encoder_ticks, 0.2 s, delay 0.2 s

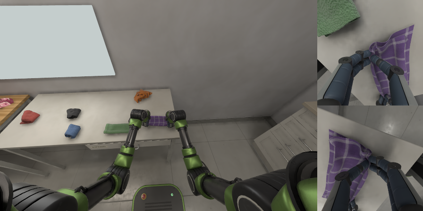R joints -10 9 98 11 -67 165, 580 -115 818, 3 1 -100, -91 -41 -3, 0, tips 0 -11 146, 12 4 147, -12 4 146. L joints -14 13 93 10 -65 166, 598 70 819, 3 -1 -100, 88 -47 3, 0, tips 0 9 147, 12 -6 147, -12 -5 147. Torso joints 597. Base. Head -3 49. Camera 111 -4 1600, 66 -3 -75, -5 -100 0
1937,2149,3167,2168,1291,3923,0,0,-11,146,12,4,147,-12,4,146,1884,2197,3105,2158,1306,3935,0,0,9,147,12,-6,147,-12,-5,147,597,0,0,2048,2016,2602

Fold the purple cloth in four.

1938,2152,3173,2167,1280,3924,0,0,5,140,12,-5,142,-12,-4,143,1884,2199,3112,2156,1296,3937,0,0,-7,139,12,6,142,-12,6,142,597,0,0,2048,2015,2603
